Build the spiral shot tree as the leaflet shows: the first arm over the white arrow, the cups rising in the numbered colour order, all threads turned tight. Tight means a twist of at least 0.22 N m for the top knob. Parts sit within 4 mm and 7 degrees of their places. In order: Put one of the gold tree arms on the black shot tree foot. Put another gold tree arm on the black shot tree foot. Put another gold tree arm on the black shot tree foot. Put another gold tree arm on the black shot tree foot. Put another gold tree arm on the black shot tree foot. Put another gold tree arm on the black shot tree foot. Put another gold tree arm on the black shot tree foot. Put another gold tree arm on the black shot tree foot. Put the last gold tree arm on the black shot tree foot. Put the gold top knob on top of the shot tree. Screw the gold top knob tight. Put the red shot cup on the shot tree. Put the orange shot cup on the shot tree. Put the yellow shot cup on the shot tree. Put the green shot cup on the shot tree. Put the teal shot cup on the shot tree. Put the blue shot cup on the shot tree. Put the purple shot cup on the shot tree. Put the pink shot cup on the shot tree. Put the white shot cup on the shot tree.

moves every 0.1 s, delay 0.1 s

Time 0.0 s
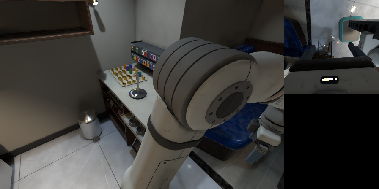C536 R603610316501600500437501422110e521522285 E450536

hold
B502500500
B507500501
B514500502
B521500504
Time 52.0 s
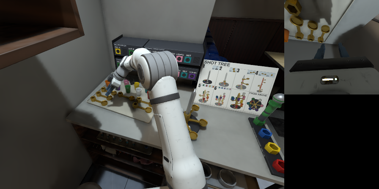C540 R442625409438578493512501401044e510548332 E494539

R443520531499500506500
R449525526500500505500
R458527520500500504500
R472524513500500503500
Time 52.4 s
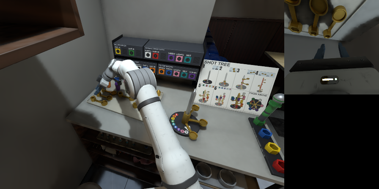C540 R423633419434575491514501401044e501563342 E494539

R485518506
R494509502501501502500
hold
hold
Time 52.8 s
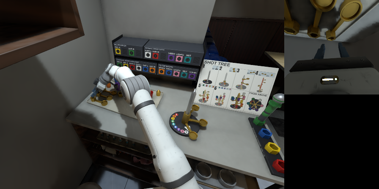C540 R416639421432573492513501401044e496573346 E494539

R501500500
hold
hold
R496505500
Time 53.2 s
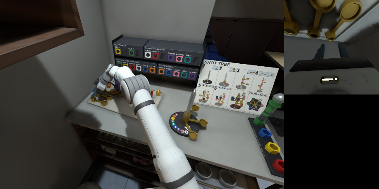C540 R417639421432573492513501401044e497573346 E494539

R492511500
R492518499500501500500
R495520499
R497517499
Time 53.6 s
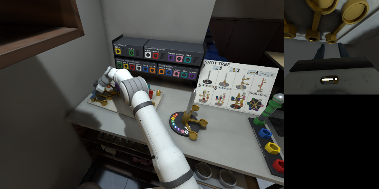C540 R414644421432573492512501401044e495575346 E494539

R498512500
R500507500
hold
hold
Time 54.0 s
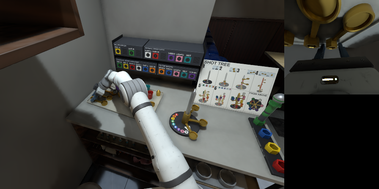C540 R414649421432573493512501401044e494578347 E494539

R500499500500500500460
R500499499500500500460
R500499499500500500460
R500499500500500500464
hold
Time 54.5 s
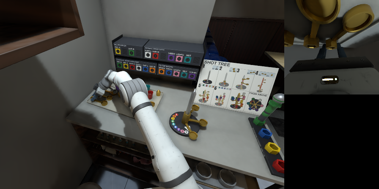C540 R414649421432573493512501401034e494578347 E494539

R500500500
hold
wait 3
R500493500
R501484500
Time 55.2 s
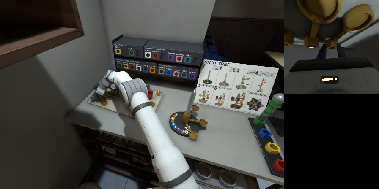C540 R414648421432573493512501401033e494578347 E494539

R503470500500503500500
R507459501500507500500
R518450502500516500500
R529447503500526500500
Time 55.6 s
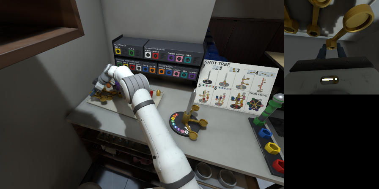C540 R417633421431573500501501400033e498566342 E494539

R539448504500535500500
R545451504500538499500
R548456503499538499500
R549460501499537499500
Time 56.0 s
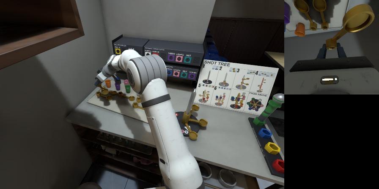C540 R435613423440573534451501413033e508542324 E494539

R547466499500533500500
R544470497500529500500
R543474495500526499500
R544476494500524499500
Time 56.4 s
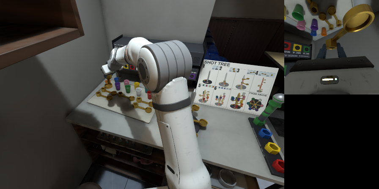C540 R454600422460572556419500442033e516530309 E494539

R547477492500524499500
R551477489500525499500
R556477486500527499500
R561477483499529500500
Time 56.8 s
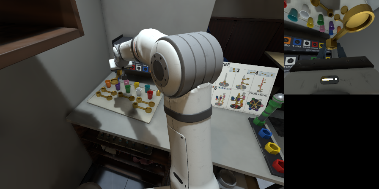C540 R475590417482572567404500473033e522524297 E494539

R565479480499531500500
R566482478499534499500
R564484476500538498500
R562487475500541499500
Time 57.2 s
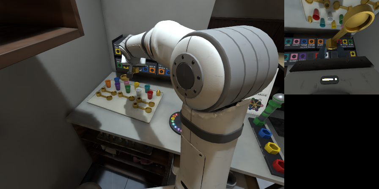C540 R501583408513573567402499520033e528520286 E494539

R557490475500542499500
R552492475499542499500
R547494475499542499500
R544496475499542499500
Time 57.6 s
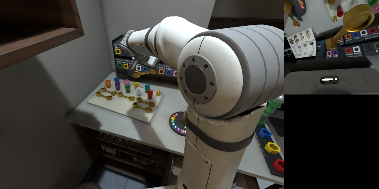C540 R523579397548573549430499571033e529520285 E494539

R541496475499542499500
R538497475499542499500
R535498475499542499500
R533498475499542500500
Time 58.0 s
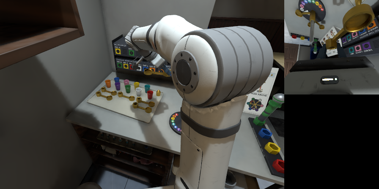C540 R537578388566573518474499597033e528521290 E494539

R532499475499541500500
R532500474499541500500
R533502474499541500500
R534503475499540500500
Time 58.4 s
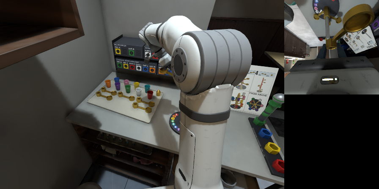C540 R552578376562574474540499592033e531525301 E494539

R533506478499534499500
R530508481500526499500
R522509486500516500500
R515507492500507500500
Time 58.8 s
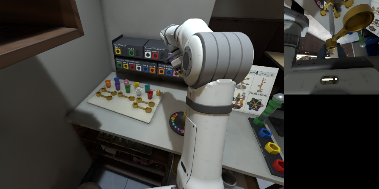C540 R564581368547573451572500570033e537526305 E494539

R507503497
R503501499500500500500
hold
hold
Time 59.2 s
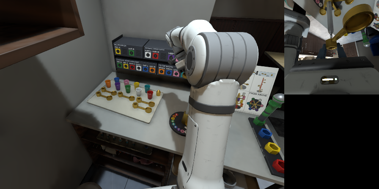C540 R567582367547573451573500568033e537526305 E494539

R500504501
R500509501
R500514501
R500515500
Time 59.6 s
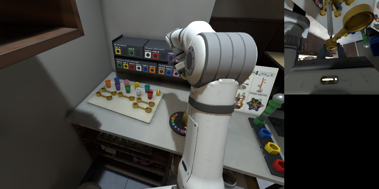C540 R567586368547573451573500568033e538526306 E494539

R500516500
R500517500
R500517500
R500518500
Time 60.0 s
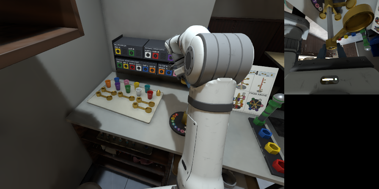C540 R567593368547573451573500568033e538527308 E494539

R501524500
R501531499
R501538499
R501543500
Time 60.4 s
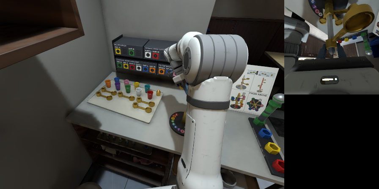C540 R567605368547573451573500568033e538529311 E494539

R501545500
R501544500
R500537499
R500528499
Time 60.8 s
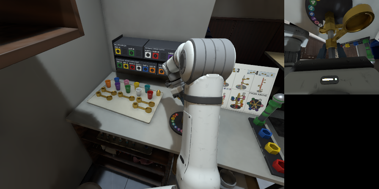C540 R567621368547573450573500568033e538532317 E494539

R500518499
R501510499
R501504499
hold
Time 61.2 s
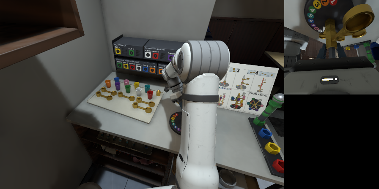C540 R567627368547573451573500569033e538534320 E494539

hold
R500500500
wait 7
R500500500500500500511
hold
hold
hold
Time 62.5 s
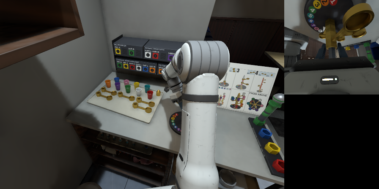C540 R566627368547573450573500569044e538534320 E494539

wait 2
R498496502
R494492506500499500500
R488486512501497501500
R481481518502494502500
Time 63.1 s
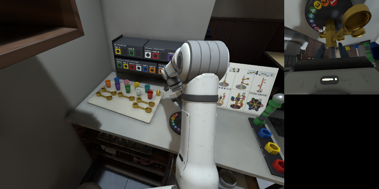C540 R565626369547573451572500569044e537534320 E494539

R470481527504484504500
R460484533505474507500
R455490535506467509500
R454495534505464511500
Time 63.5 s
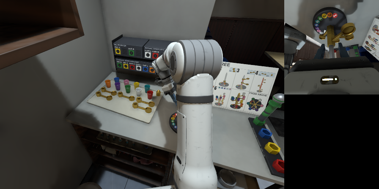C540 R551618382552579469551500586044e530532316 E494539

R453499533504462512500
R452501533502462511500
R450502532501462510500
R448502532500461509500
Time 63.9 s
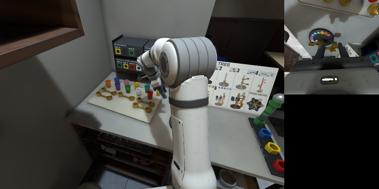C540 R534617394549587497506500600044e525530313 E494539

R446502531499461507500
R444503531499460504500
R443504531499460503500
R443504530499460502500
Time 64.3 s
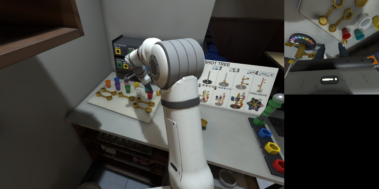C540 R509618408534591522446500584044e518533315 E494539

R445504528499460501500
R445505527500460501500
R445506527501461500500
R444507527503461500500
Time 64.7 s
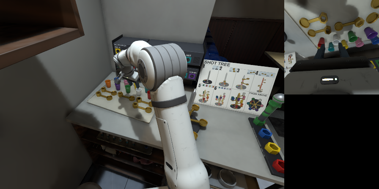C540 R485619420516592536409500541044e511538320 E494539

R442508528505461500500
R440509528508462500500
R439511528511465501500
R439513528513467503500
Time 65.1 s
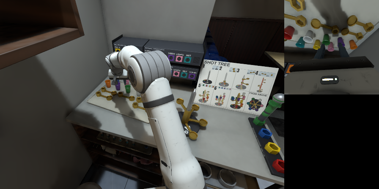C540 R464622430498589545400500494044e506543325 E494539

R440516528514470505500
R443520527514473506500
R452526524511479506500
R464529521508485506500
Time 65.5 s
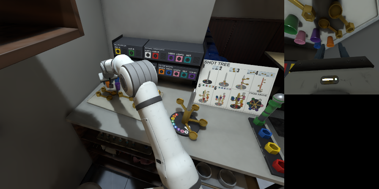C540 R436629442469578555414501449044e497557335 E494539

R478525514505492504500
R490518508
R497509503501499501500
hold
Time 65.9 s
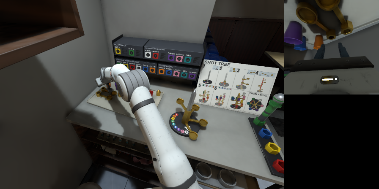C540 R428638447460573556420501441044e495564339 E494539

hold
hold
R498505503
R496511507
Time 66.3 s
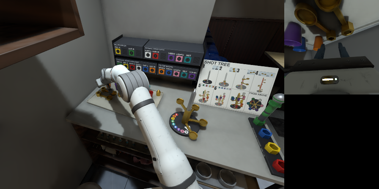C540 R428639448459572556420501440044e494565340 E494539

R495518507500499500500
R497521505
R499518502
R499512501
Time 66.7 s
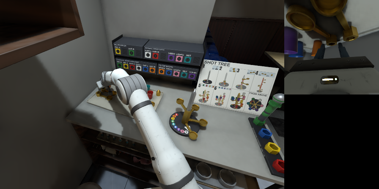C540 R426647450459573555420501440044e493571343 E494539

R500505500
R500502500
hold
R500500499500500500460
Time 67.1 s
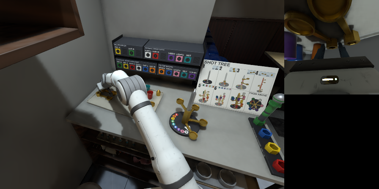C540 R426649450459572555420501440044e493572343 E494539

R500499499500500500460
R500499500500500500460
R500500500500500500466
hold
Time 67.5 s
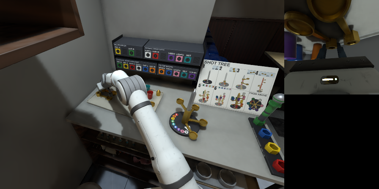C540 R426649450459572555420501440034e493572343 E494539

hold
R500493500
R501485500
R503471499500501500500
R508461497500504500500
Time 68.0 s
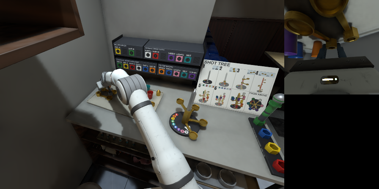C540 R427643450459573555420501440033e494569342 E494539

R520454493500510500500
R531454489500515500500
R539457486500519500500
R543461484499521500500
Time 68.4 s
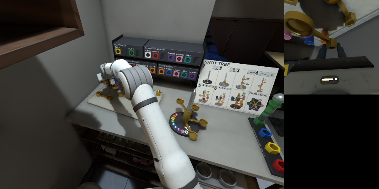C540 R438625446470572562410500456033e499554333 E494539

R548464482499524499500
R552465481500526499500
R554466479500528499500
R556467477500530500500
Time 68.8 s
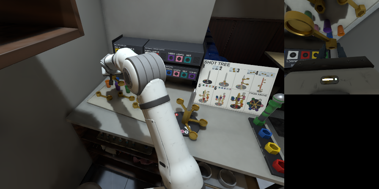C540 R456612439490572568401500485033e504543324 E494539

R558469475500532500500
R560472473500534499500
R561475470499536499500
R560477468499537500500
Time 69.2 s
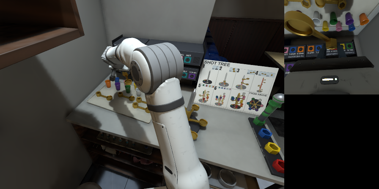C540 R483598427525573564407499536033e512532311 E494539

R560480466499537500500
R560481464500537499500
R560483462499538499500
R558483460499538500500
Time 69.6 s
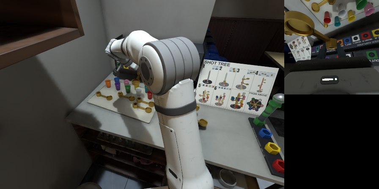C540 R507590412553573543438499578033e517529306 E494539

R557484460499538500500
R556485459499539499500
R554486459499540499500
R551487459499541500500
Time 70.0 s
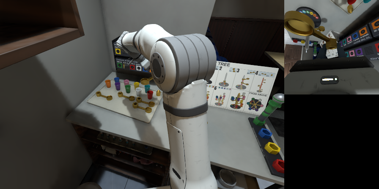C540 R531584396568573509487499599033e522527305 E494539

R549487460499541500500
R547489461499541500500
R546493462499541500500
R545496463499539500500
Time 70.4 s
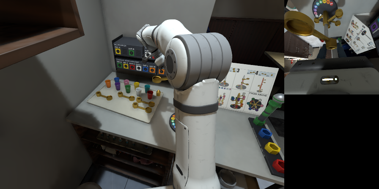C540 R550580380561574471544499590033e530527307 E494539

R541501467499532500500
R535505473499522500500
R524507482500512500500
R515506490500505500500
